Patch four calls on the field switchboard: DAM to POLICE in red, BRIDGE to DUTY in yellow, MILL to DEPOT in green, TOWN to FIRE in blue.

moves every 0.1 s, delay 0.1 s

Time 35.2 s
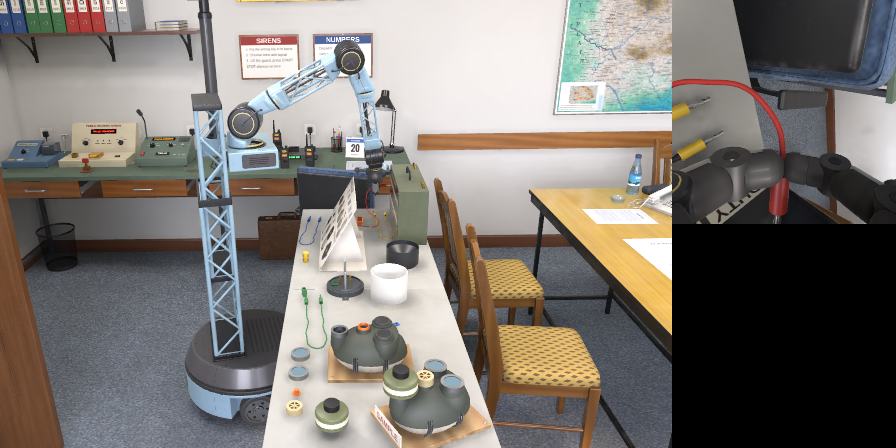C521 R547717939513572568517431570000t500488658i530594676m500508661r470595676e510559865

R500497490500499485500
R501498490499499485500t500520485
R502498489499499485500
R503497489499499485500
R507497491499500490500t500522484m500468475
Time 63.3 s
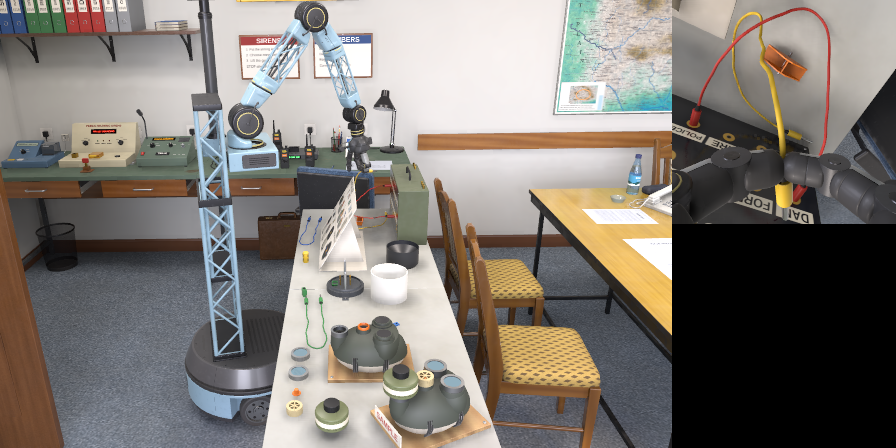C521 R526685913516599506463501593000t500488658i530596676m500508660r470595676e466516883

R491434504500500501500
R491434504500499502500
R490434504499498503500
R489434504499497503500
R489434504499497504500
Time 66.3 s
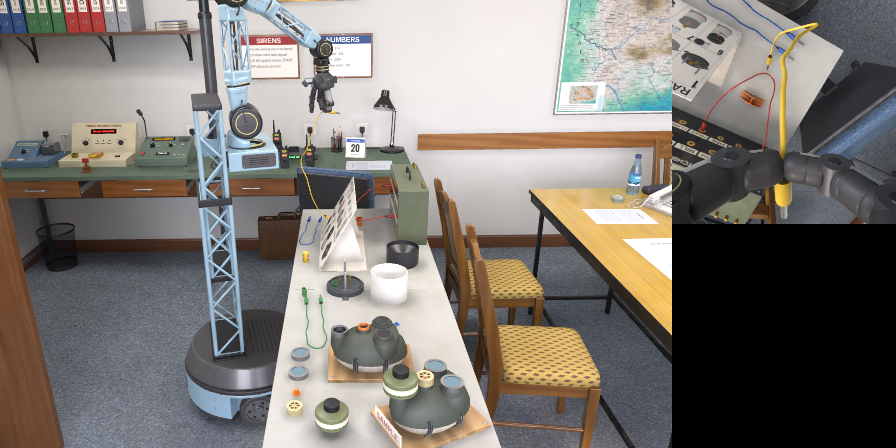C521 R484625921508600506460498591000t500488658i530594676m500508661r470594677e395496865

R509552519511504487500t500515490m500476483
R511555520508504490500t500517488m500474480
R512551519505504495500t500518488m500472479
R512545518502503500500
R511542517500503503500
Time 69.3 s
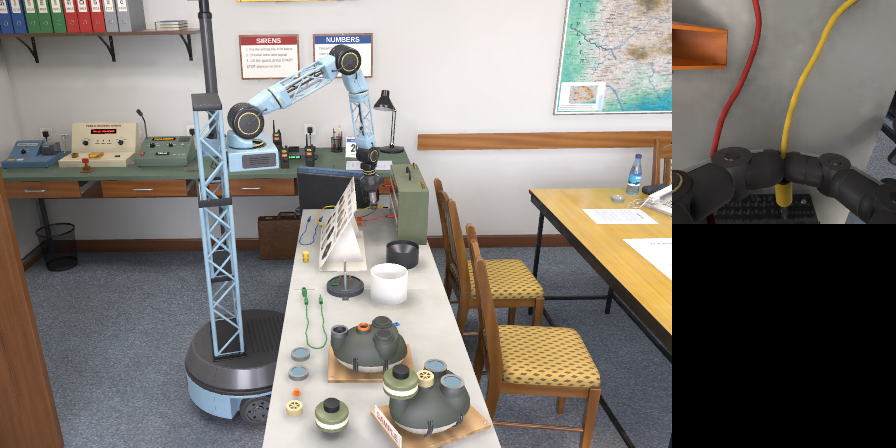C521 R541743933512598513493488599000t500488659i530592677m500508661r470591678e506565902

Rt500509494r500503499
R500499499i500502499m500486491
R501494499t500508495m500487492r500502500
R502489498t500507495m500489493r500501500
R503486497t500506496m500489494
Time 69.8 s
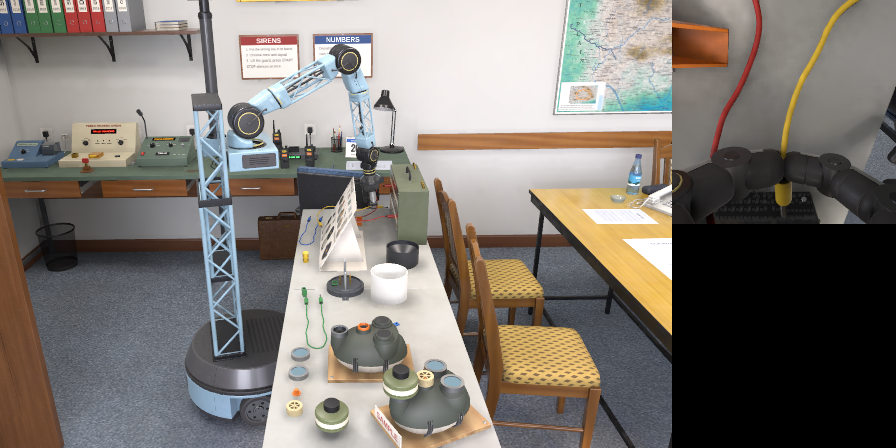C521 R541741932512598513493488599000t500488659i530594677m500508661r470594677e506564902

R503486497m500490494
R503487497
R502488497
R504493499m500491495
R506500501t500506497
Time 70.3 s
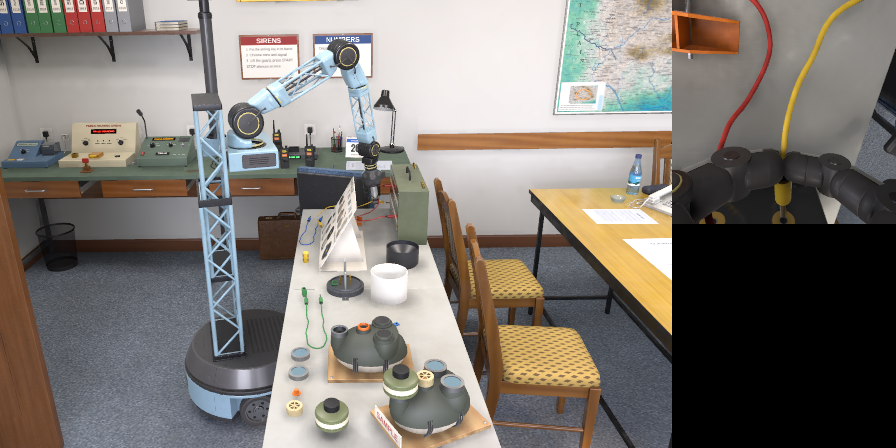C521 R543735931513598513493488599000t500488659i530594677m500508661r470594677e504559898

R507505502
R507505501
R505502500
R503499500t500506496i500501500
R503499500t500507496m500489494
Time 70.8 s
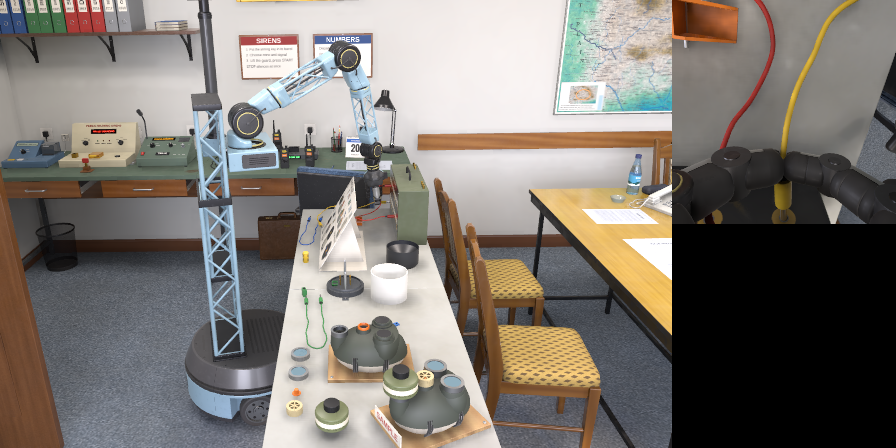C521 R545736931512598512493488599000t500488659i530594676m500508661r470594677e505561897

Rt500508495m500488493
Rm500486492
R503499500t500509494m500485491
Rt500512492i500501499m500481487r500502499
R503500502500502496500t500518487i500503498m500473479r500503498
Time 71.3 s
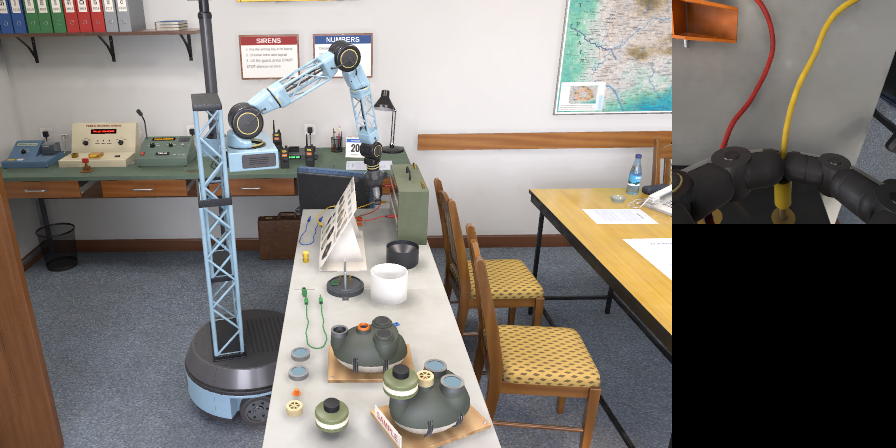C521 R545736931512598512493488599000t500488659i530595676m500508661r470595677e505561897

R504501503500503493500t500520485i500502499m500469475r500502499
R504501505500504491500t500520485i500501500r500500499
R504502504500504490500t500520485i500498501m500468475r500499501
R503501503500505490500
R504500504500504490500r500499501
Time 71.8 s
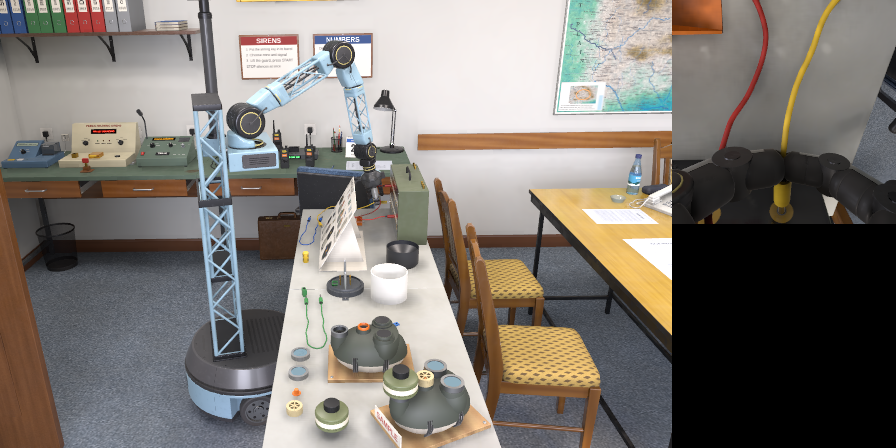C521 R546737933527596512498488599000t500489659i530595676m500508661r470596676e497561916

R506500503500503493500
R509500500t500521485
R511499499
R512499500
R514499501m500468474
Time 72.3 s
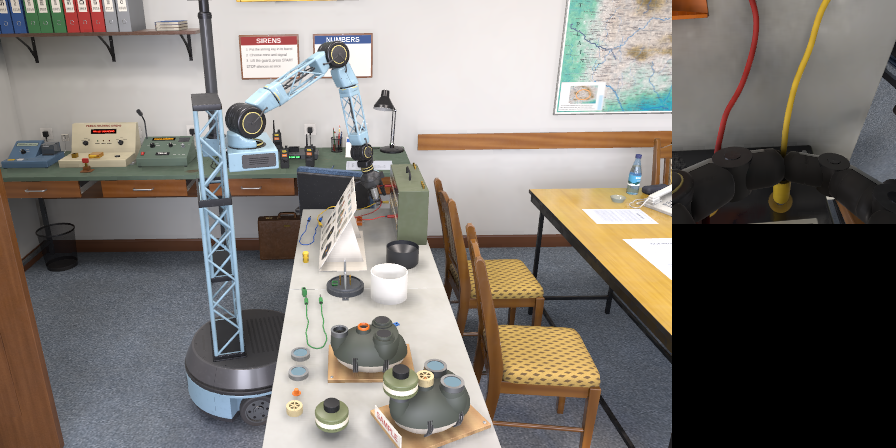C521 R549737934532594511500488599000t500489659i530595676m500508661r470595676e494562923

R514499500
R514499500
R515498501
R515498501
R515498501
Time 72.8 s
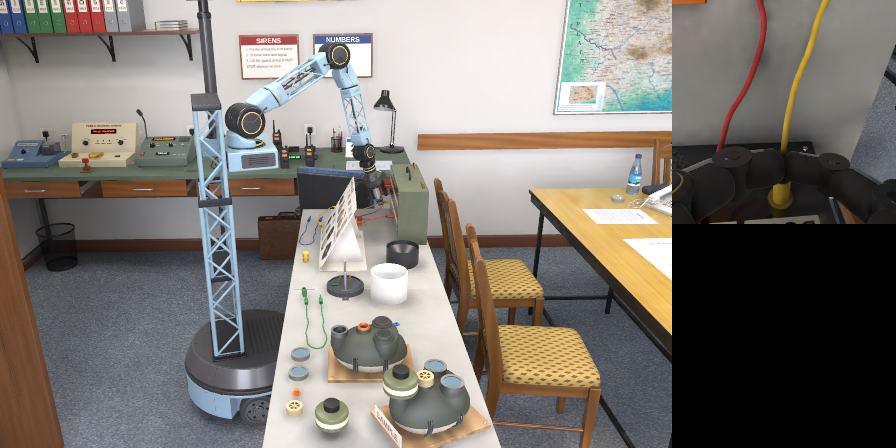C521 R550738934532594511500488599000t500489659i530595676m500508661r470595676e495563921

hold
hold
R510499501t500518486i500503499m500472477r500502499
R505499500500500500500t500508492i500514493m500486488r500514492
R502500500t500495498i500524485m500504497r500522487
R499499500t500491499i500521486m500511499r500522486
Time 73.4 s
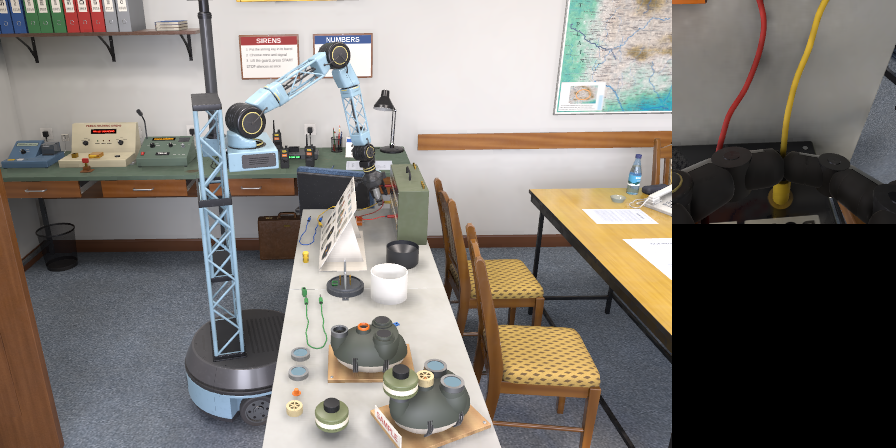C521 R550738934532594511500488599000t500488658i530603673m500508660r470602673e495563922

R494494498t500490501i500516489m500512500r500516489
R487487497i500510492r500510492
R479481492501501499500t500497501m500503501
R472478488503502497500e485476496
R463483477507505494500r500501499e491481492
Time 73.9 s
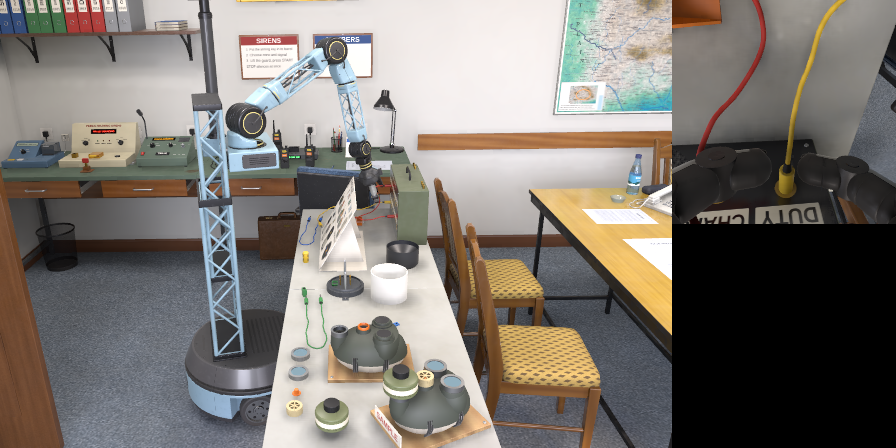C521 R545732931533594512502487599018t500479658i530620661m500520660r470624658e491558922

R459488467512509491500m500499500e499490490
R455498467516516492500e510504489
R451505475520524494500r500501499
R446509482521530499500
R441510486521534506500
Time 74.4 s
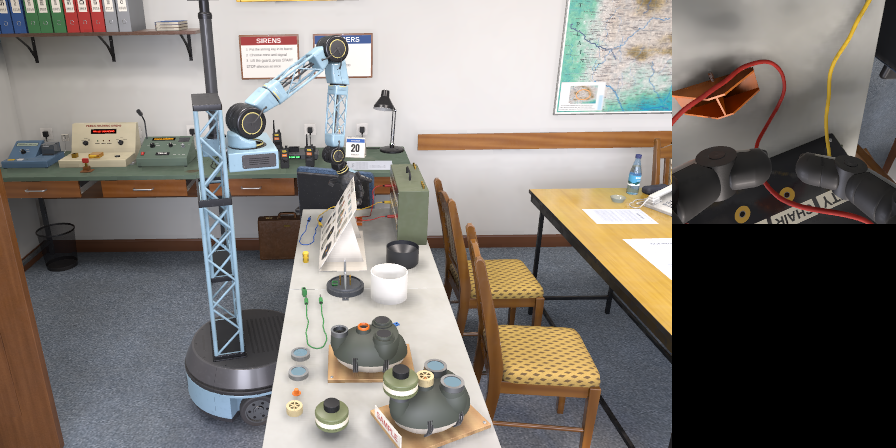C521 R519730918549584523531458585017t500479658i530623659m500519660r470623658e495558916

R440510489517536514500r500502498
R441508491509536523500
R442504491502534528500
R442497489495531529500
R445494487491527527500
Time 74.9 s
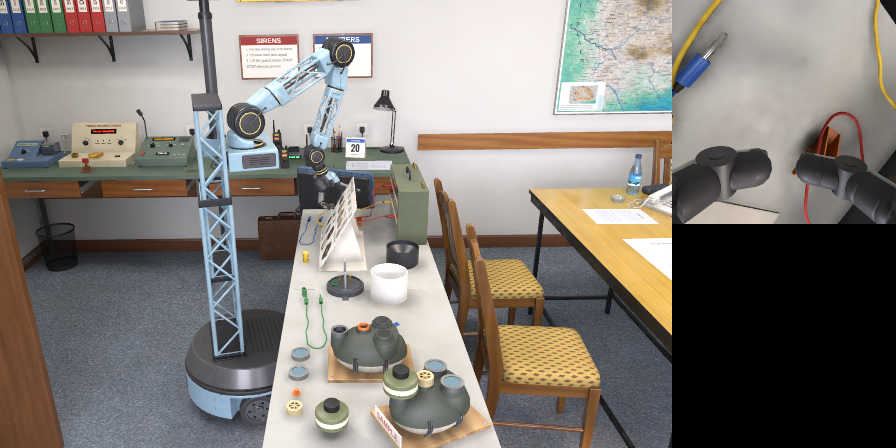C521 R492733912532594511582467546017t500479658i530623659m500519660r470623659e499557908

R454492490491521522500r500503497
R466494493492515516500
R482496496495508509500
hold
hold
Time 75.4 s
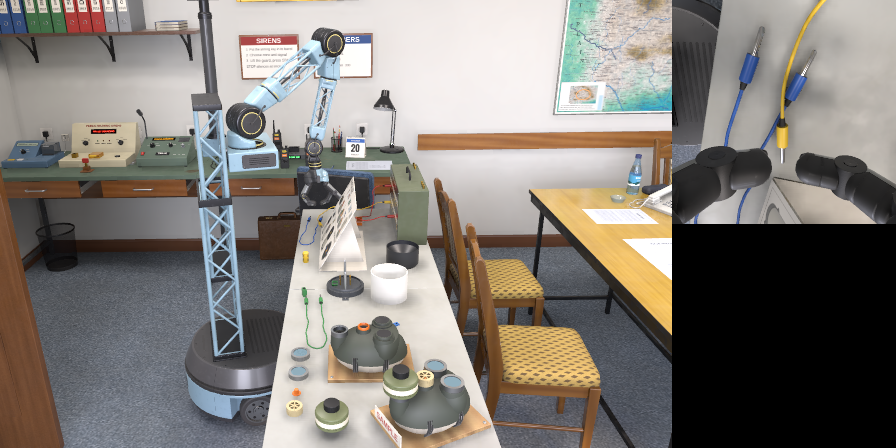C521 R474730907505600494597496522017t500479658i530623659m500519660r470622659e488547915

hold
hold
R501513499500499500500
R501527498500498500500
R501537498500496500500
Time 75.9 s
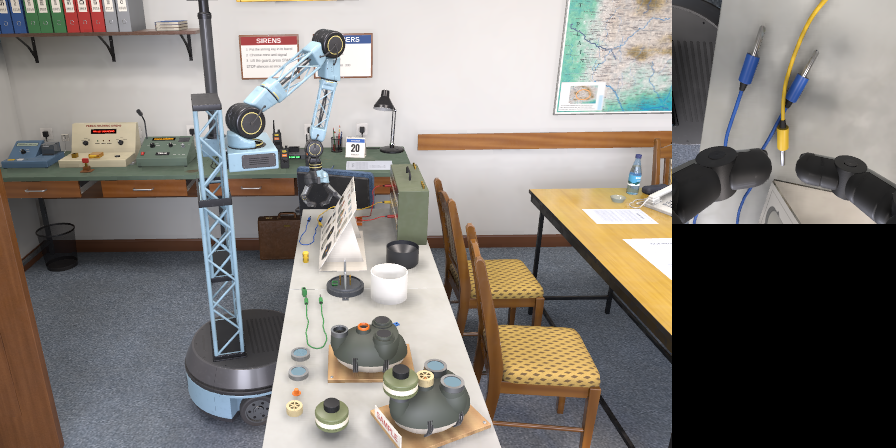C521 R474734907505600494597496523017t500479658i530623659m500519660r470622659e489549915

R502538499500496500500
R501535498500497500500
R501529498500497500500
R501517499
R500506500
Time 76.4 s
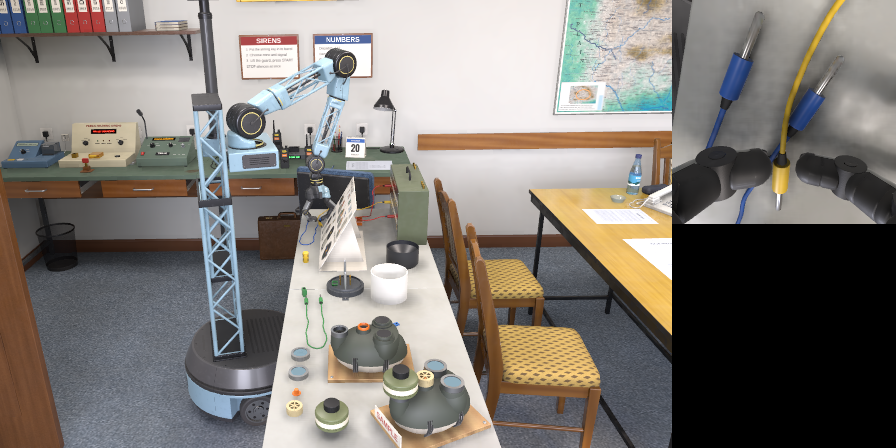C521 R475751906505600494596497529017t500479658i530623659m500519660r470622659e501570918

hold
hold
R499502499t500502500i500502498m500498500r500502498
R499505499t500505500m500495500
R499504500m500495500
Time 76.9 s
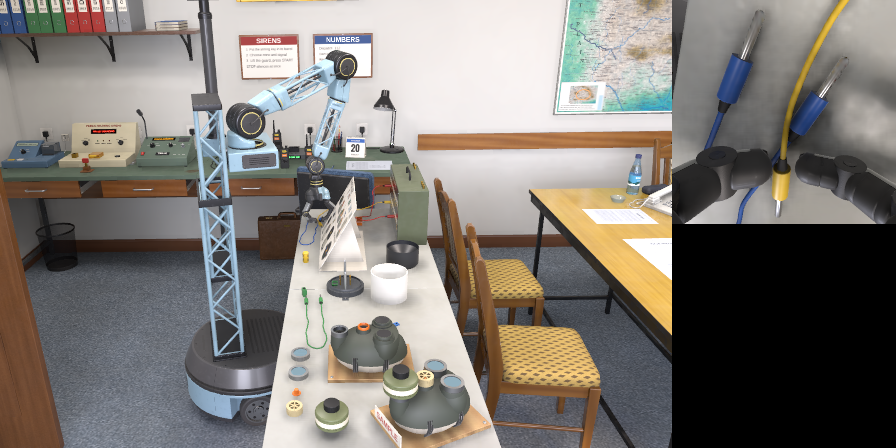C521 R475753906505600494596497529013t500480658i530622659m500517660r470622660e502573918

Rt500505500m500495500r500503497
Rt500504500m500495500
Rt500504500m500495500
Rt500504499m500495500
Rt500505499m500496500
